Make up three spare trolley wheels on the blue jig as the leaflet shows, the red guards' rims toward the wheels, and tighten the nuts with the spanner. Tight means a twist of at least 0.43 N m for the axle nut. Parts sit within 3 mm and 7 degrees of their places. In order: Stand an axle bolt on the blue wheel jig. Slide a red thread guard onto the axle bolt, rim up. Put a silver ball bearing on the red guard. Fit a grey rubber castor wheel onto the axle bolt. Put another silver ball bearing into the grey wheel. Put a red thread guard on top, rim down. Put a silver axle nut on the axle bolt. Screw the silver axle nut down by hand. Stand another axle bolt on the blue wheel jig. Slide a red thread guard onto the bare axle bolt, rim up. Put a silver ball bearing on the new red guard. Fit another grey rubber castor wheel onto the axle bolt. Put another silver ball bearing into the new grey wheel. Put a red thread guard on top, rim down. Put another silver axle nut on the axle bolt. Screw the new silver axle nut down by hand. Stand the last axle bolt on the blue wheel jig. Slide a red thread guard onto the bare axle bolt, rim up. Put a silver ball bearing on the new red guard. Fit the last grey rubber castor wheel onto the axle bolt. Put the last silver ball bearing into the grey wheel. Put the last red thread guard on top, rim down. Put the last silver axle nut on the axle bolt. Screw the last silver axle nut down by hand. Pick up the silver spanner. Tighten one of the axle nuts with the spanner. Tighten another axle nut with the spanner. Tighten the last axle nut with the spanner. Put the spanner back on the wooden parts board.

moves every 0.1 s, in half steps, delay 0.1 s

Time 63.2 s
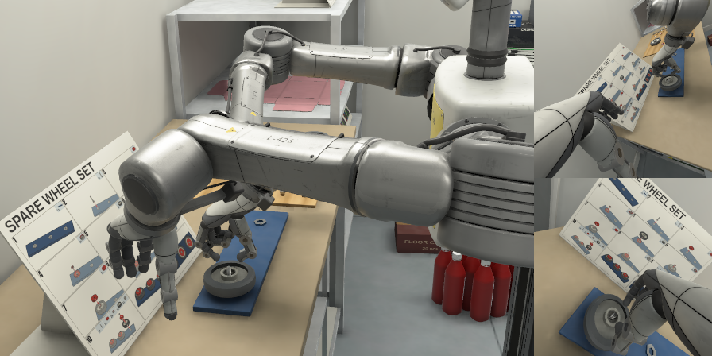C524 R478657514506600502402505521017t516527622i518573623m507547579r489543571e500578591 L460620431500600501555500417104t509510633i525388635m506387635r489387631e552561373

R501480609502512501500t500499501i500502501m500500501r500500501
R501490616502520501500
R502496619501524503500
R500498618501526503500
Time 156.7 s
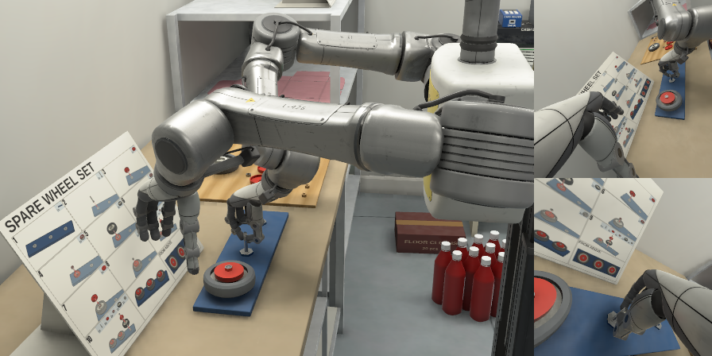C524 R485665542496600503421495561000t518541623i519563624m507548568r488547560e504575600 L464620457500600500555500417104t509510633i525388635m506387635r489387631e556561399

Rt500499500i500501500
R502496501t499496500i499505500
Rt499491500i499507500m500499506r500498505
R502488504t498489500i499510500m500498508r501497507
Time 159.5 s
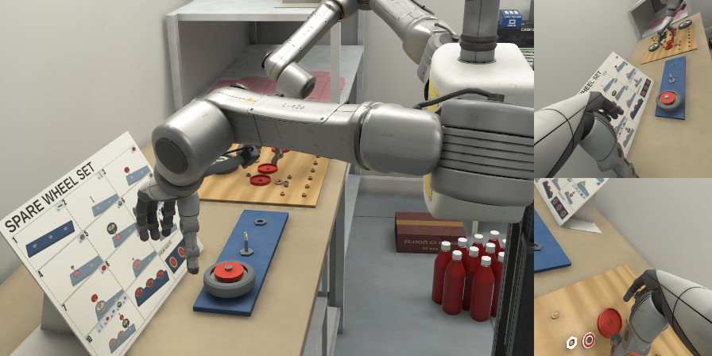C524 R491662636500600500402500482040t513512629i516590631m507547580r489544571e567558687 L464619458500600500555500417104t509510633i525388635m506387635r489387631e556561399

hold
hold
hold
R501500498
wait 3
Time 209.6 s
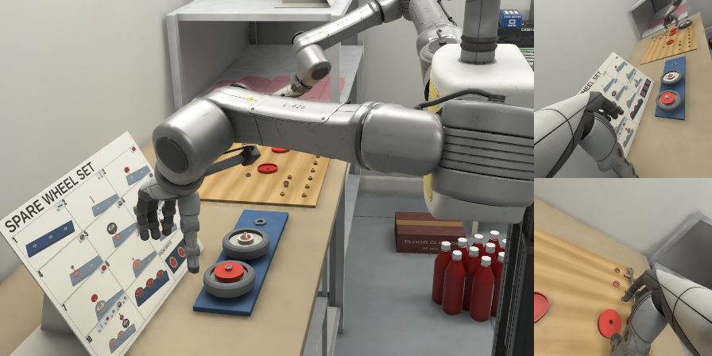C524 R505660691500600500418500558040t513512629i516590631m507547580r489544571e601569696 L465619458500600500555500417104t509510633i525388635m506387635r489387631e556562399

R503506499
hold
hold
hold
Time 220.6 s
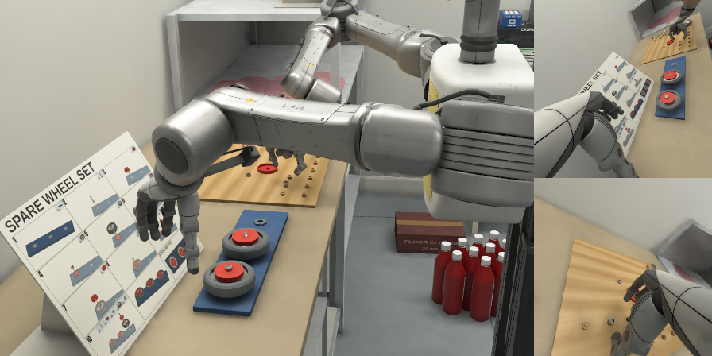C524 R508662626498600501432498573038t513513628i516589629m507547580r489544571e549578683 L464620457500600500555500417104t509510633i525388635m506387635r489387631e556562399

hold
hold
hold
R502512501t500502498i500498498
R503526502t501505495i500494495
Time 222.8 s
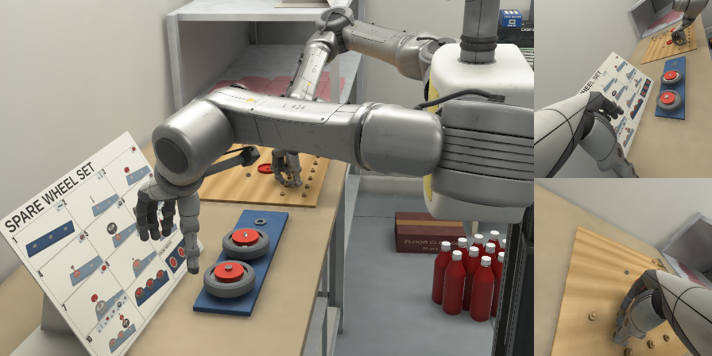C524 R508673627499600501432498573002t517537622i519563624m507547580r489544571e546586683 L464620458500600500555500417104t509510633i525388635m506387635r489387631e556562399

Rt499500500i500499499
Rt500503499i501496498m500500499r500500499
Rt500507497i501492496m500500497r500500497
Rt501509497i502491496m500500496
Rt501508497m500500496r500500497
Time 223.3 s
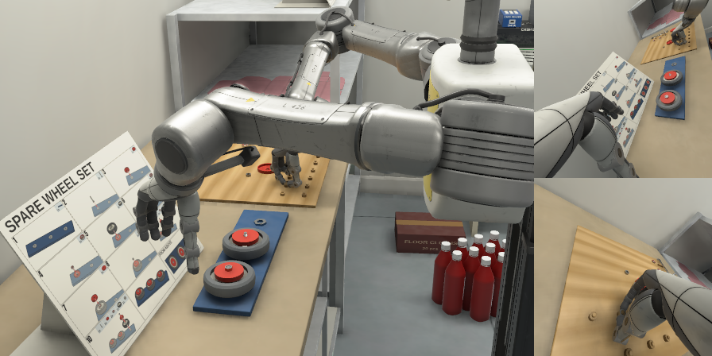C524 R508673627499600501432498573001t518538622i519562623m507547578r489544569e546586683 L464620458500600500555500417104t509510633i525388635m506387635r489387631e556562399

Rt501509498i502491496m500500497r500500497
Rt500508498m500500497r500500497
Rt501508498m500500497r500500497
hold
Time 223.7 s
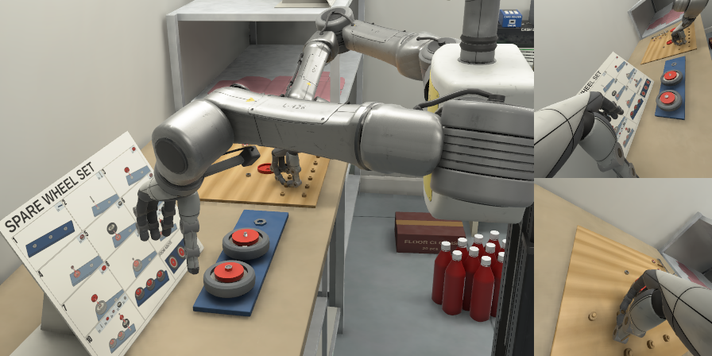C524 R508673627499600501432498573000t518538622i520562623m507547573r489544565e546586683 L464620458500600500555500417104t509510633i525388635m506387635r489387631e556562399

Rt501508497m500500497r500501497
hold
R503500499t501508497m500501497r500501498
hold
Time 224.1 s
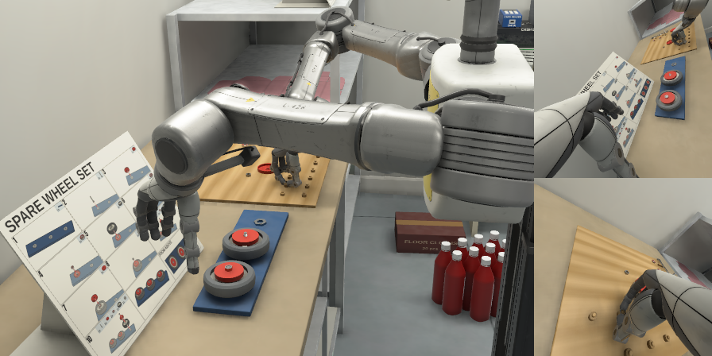C524 R508673627499600502432498573000t518538621i520562623m507547569r489545562e546586683 L464620458500600500555500417104t509510633i525388635m506387635r489387631e556562399

Rt501508498m500501498r500501498
hold
hold
R503490499
R500480496
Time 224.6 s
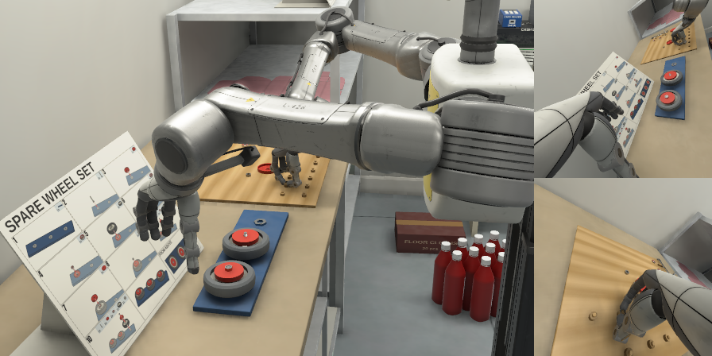C524 R508673627499600501432498573001t518538622i520562623m507548568r489546560e546586683 L464620458500600500555500417104t509510633i525388635m506387635r489387631e556562399

R497476479500496500500
R490480459500490500500
R483488436500478500500
R478494418500466500500
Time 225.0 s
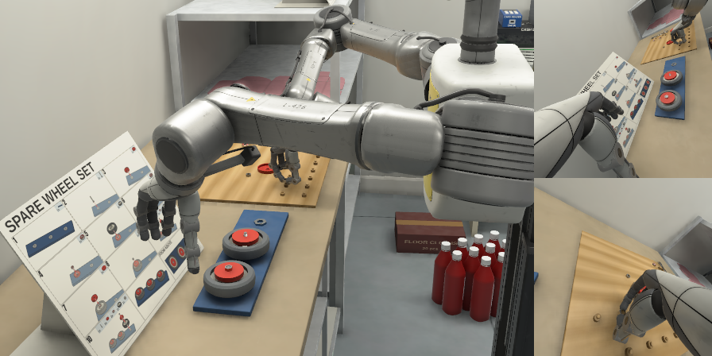C524 R507669621499600501428498570001t518538622i520562624m507548568r489546560e541585679 L465619458500600500555500417104t509510633i525388635m506387635r489387631e556562399

R477498411499462502500e442502450
R479500412499460502500
R479498412499460502500
R477498411499460502500
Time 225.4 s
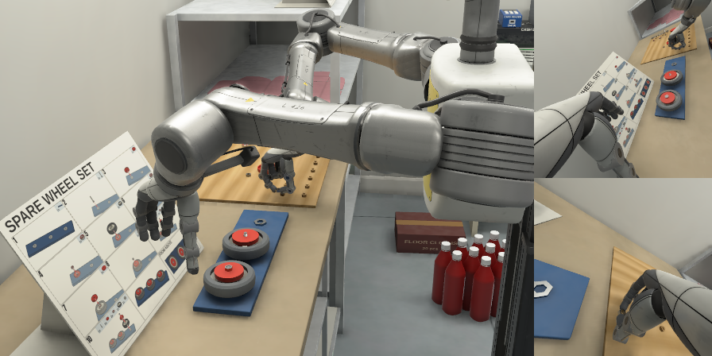C524 R501669603498600501412498548001t518538622i520562624m507548568r489546560e529585668 L464620457500600500555500417104t509510633i525388635m506387635r489387631e556562399

R477498411499460502500
R479498412499460502500
R479494412499460502500
R476488413497460501500
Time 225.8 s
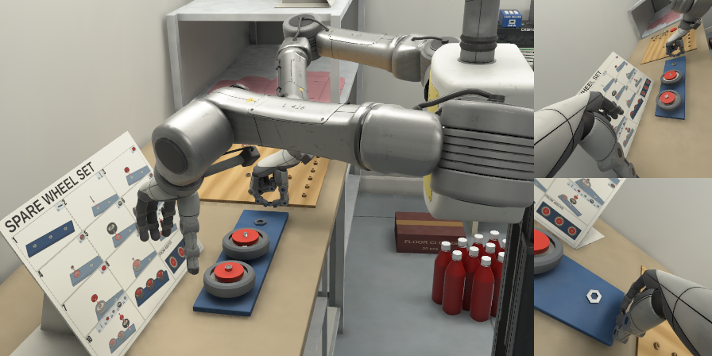C524 R496669585497600501402497521001t518538622i520562624m507548568r489546560e520586658 L464620457500600500555500417104t509510633i525388635m506387635r489387631e556562399

R478478414497460501500
R479470416499460502500
R479462419499460502500
R481460420497460501500
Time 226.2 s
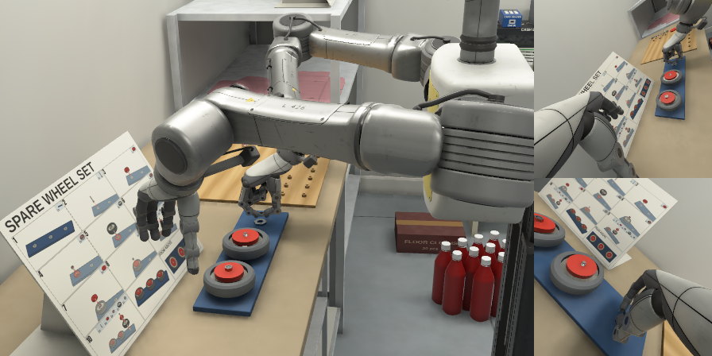C524 R491665567497600501400497493001t518538622i520562624m507548568r489546560e515581648 L464620457500600500555500417104t509510633i525388635m506387635r489387631e556562399

R481466420497462501500
R480474422497464501500
R480486429497468501500
R484494443497472501500
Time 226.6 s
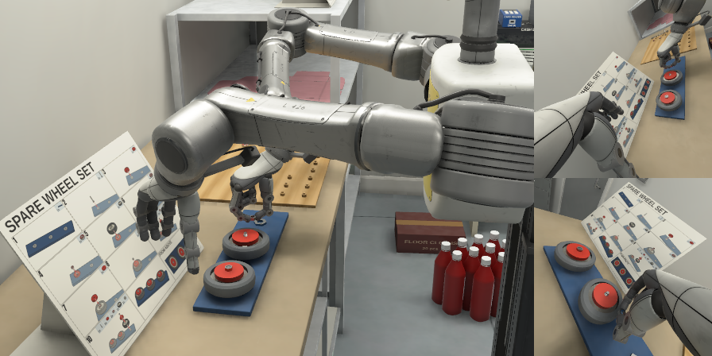C524 R487659550497600500406497467001t518538622i520562624m507548568r489546560e511578640 L464620457500600500555500417104t509510633i525388635m506387635r489387631e556562399

R490498463497482501500
R495498481497490501500
R500498493
R501498498499498502500
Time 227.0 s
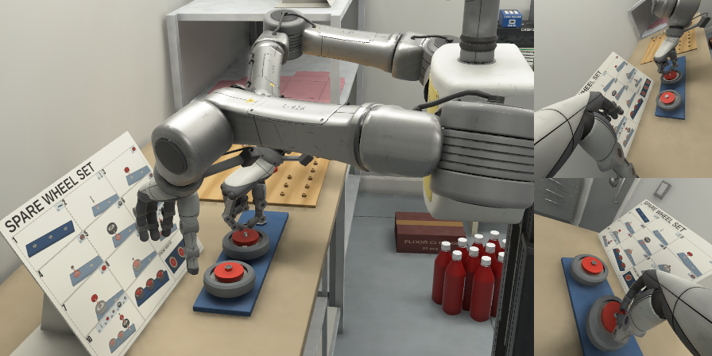C524 R484659543497600499410497456001t518538622i520562624m507548568r489546560e510578637 L464620457500600500555500417104t509510633i525388635m506387635r489387631e556562399

hold
R503498499
hold
R502500501
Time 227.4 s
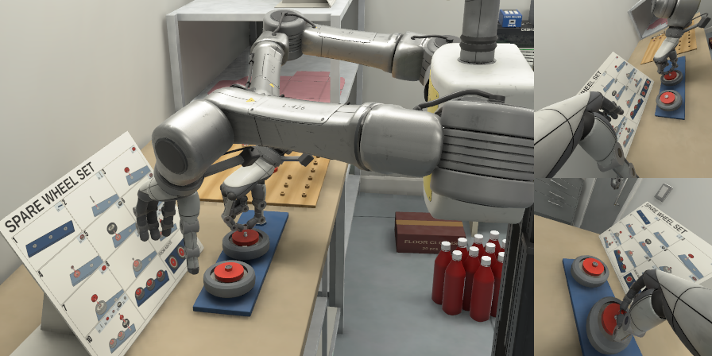C524 R484659542496600499410496456001t518538622i520562624m507548568r489546560e510578636 L464620457500600500555500417104t509510633i525388635m506387635r489387631e556562399

hold
hold
R503504502
R503510502
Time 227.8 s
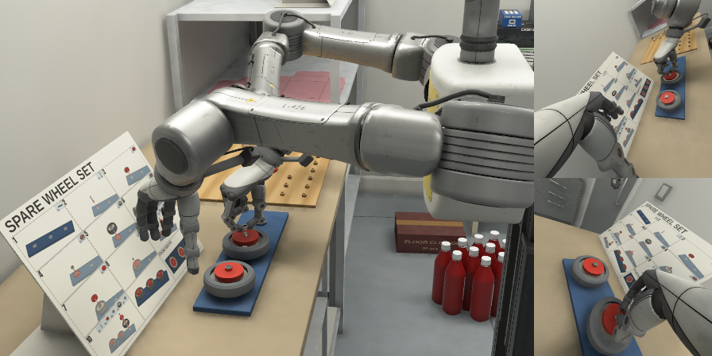C524 R484659542496600498410496456001t518538622i520562624m507548568r489546560e510579637 L464620457500600500555500417104t509510633i525388635m506387635r489387631e556562399

R503514502
R502512501
R502506501
Rt502509496m500501500r500501500
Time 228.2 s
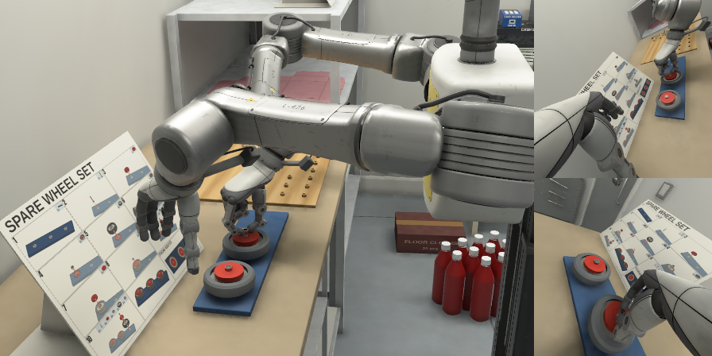C524 R484661542496600498410496456001t518538622i520562624m507548568r489546560e509581636 L464620458500600500555500417104t509510633i525388635m506387635r489387631e556562399

hold
hold
R502498501500502496500t502508497i500492496
R502498501503512492500
R502498501501550494500t502507498i501493497e484496453
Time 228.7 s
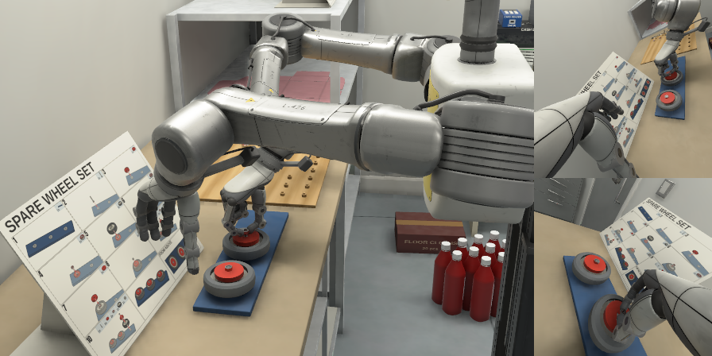C524 R484661542499600499409499459001t518538621i519562623m507549568r489547560e509580635 L464620458500600500555500417104t509510633i525388635m506387635r489387631e556562399

R504498500502588497500t502507498
R504498500502610501500t502507498
R503498499502616501500t502507498
R503500499502618501500e483518391
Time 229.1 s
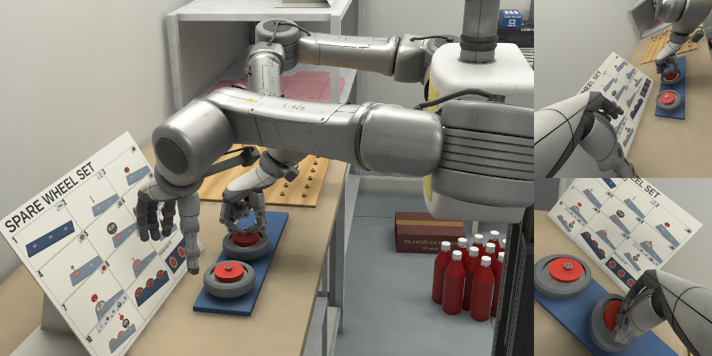C524 R484661542501600499404501527001t518538622i519562623m507549568r489547560e504583618 L464620457500600500555500417104t509510633i525388635m506387635r489387631e556561399

R504500500503616499500e493480383
R506500499504616500500e502452379
R503498499503616499500e508454392
R503498499503616499500e510474412
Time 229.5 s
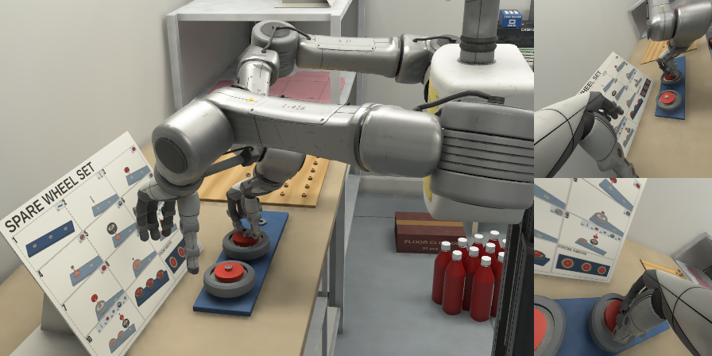C524 R485662542500600499454501589001t518538622i519562623m507549568r489547560e504577597 L464619457500600500555500417104t509510633i525388635m506387635r489387631e556562399

R500498500500616500500e505504442
R500498500500616500500e503518462
R500500500500616500500e499530478
R500498500500616500500
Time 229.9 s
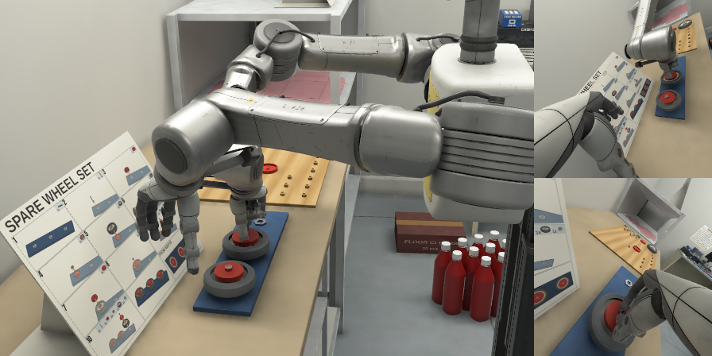C524 R485662542500600500533500594001t518538622i519562623m507549568r489547560e504578588 L464620458500600500555500417104t509510633i525388635m506387635r489387631e556562399

R502500501498616499500
R501500503498616499500
R501500503498618499500
R499500502498618499500
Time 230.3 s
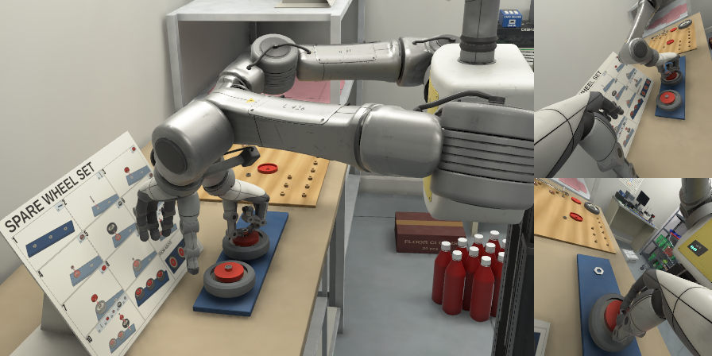C524 R485662541500600500591500541001t518538622i519562623m507549568r489547560e503588597 L464620458500600500555500417104t509510633i525388635m506387635r489387631e556562399

R501500503497616501500
R501500503497616501500
R500498504498618499500e508508609
R500498504498618499500
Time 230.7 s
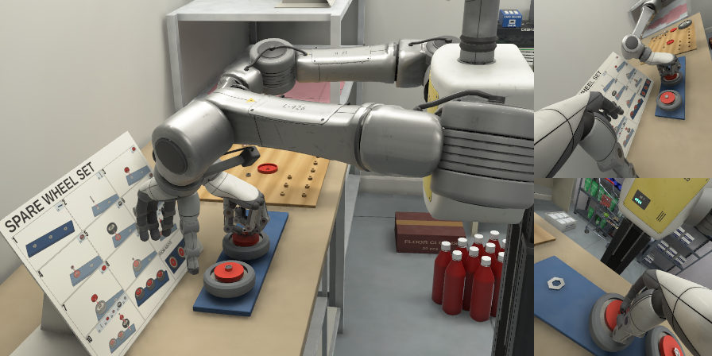C524 R484662541500600501592501461001t518538622i519562623m507549568r489547560e503591616 L464620458500600500555500417104t509510633i525388635m506387635r489387631e556562399

R500500504497618501500
R501498503496616502500
R502498504494616501500
R502498504494616501500
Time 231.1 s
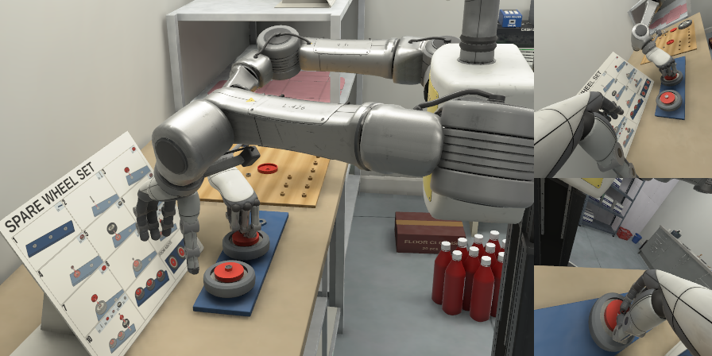C524 R484662542500600502535502406001t518538622i519562623m507549568r489547560e509586636 L464619458500600500555500417104t509510633i525388635m506387635r489387631e556561399

R502498504496610500500
R502496504496572500500
hold
hold
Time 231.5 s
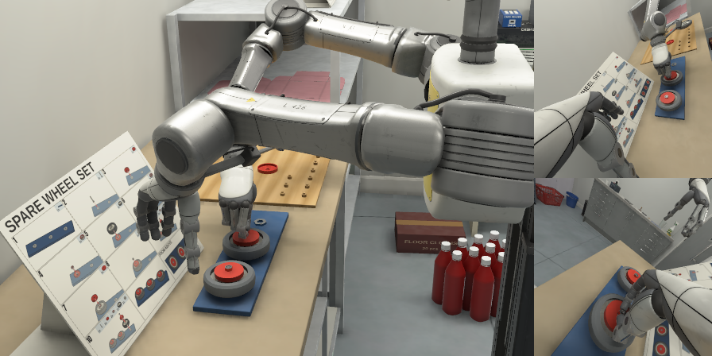C524 R484662542501600500483500401001t518538622i519562623m507549568r489547560e512571638 L465620457500600501555500417104t509510633i525388635m506387635r489387631e556562399

R501498503499500502500
hold
hold
Rt502505498i501495498
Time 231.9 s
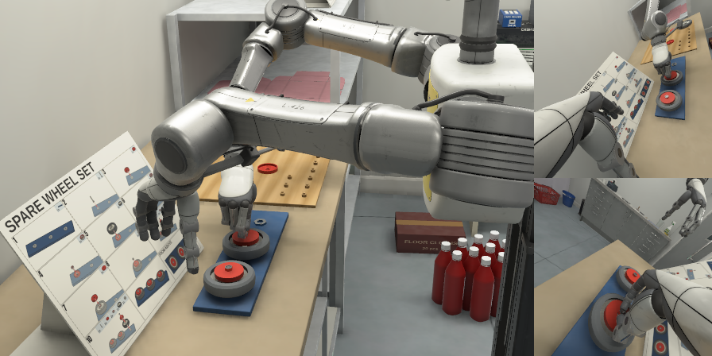C524 R484662542500600499483500401001t518538622i519562623m507549568r489547560e512571639 L464619458500600500555500417104t509510633i525388635m506387635r489387631e556562399

R503500502500498500500t500502499i500498499
R503500502500496500500t500499500i500501500
R502498501500486500500
R503496499502450501500t500499500i500501500
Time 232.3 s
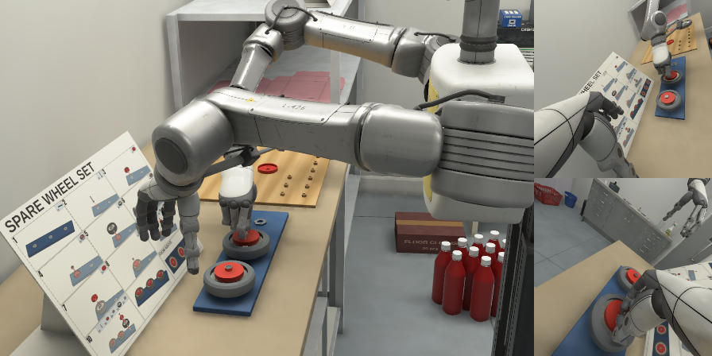C524 R484662542500600500488500401004t517536622i519564624m507549568r489547560e512573639 L464620457500600500555500417104t509510633i525388635m506387635r489387631e556562399

R502496501502412501500t500499500i500501500
R502494501500390500500t500498500i500502500
R503492499498384499500
R504492498500384500500
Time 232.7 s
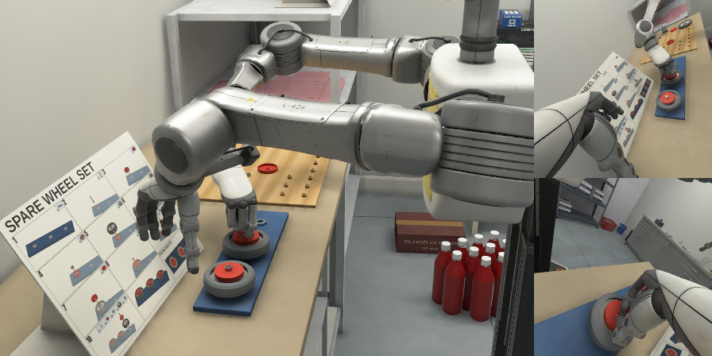C524 R484661542499600499554500416007t517535622i519566624m507549568r489547560e508589633 L464620458500600500555500417104t509510633i525388635m506387635r489387631e556562399

R504492500503384499500t500501500
R504492500503384499500t500501500i500501500m500500501r500499501
R504496500503384499500m500499506r500498505
R503498499502384501500t500499500i499501500m500498508r500499506
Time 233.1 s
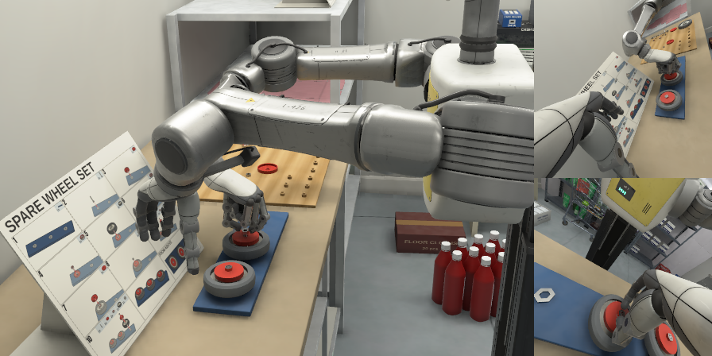C524 R484660542500600498598500481006t517535622i519567624m507548570r489545562e503591612 L464620457500600500555500417104t509510633i525388635m506387635r489387631e556561399

R503498499503384502500m500498508r500499506
R504498500503384502500m500500506r500499506
R504498500503384502500m500500502
R503496502503384502500m500500502r500499503e509454433
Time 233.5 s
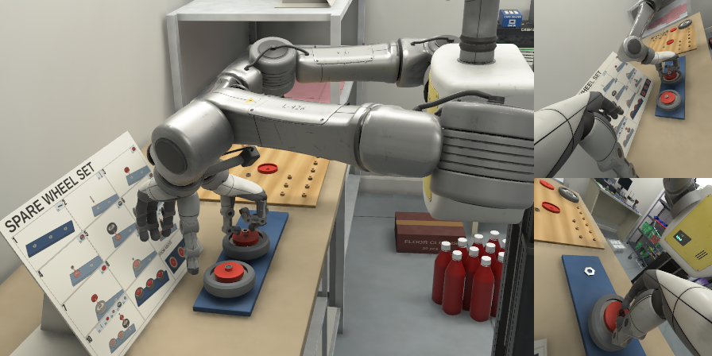C524 R485660541501600498581501559007t517534622i518567624m507547578r489544570e503586595 L464620457500600500555500417104t509510633i525388635m506387635r489387631e556562399

R502496504503384502500m500500502
R503496502502382504500
R502498501502382504500
R501496503501384503500
